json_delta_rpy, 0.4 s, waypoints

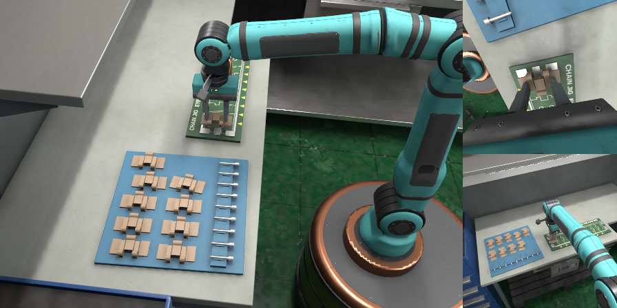R 633 -98 63, -5 1 -100, 99 -15 -5, 40. Camera 684 813 896, -7 -68 -73, -100 6 5

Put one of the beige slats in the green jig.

{"arm": {"position": {"x": -7.9, "y": -13.8, "z": -6.8}, "rotation": {"roll": -0.6, "pitch": 0.3, "yaw": -0.1}, "grip": 0.27}}
